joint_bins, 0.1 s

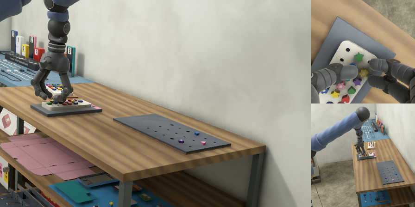R joints -38 126 22 116 -54 15 84, 658 -465 41, 5 6 -100, 55 83 8, 16, tips 0 -20 159, 15 19 160, -15 18 160. Torso joints 613. Base. Camera -1001 -502 429, 95 -20 -22, -18 -98 9

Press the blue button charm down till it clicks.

126 128 128 128 129 127 128 28 128 128 128 128 128 128 128 128 128 128 128 128 128
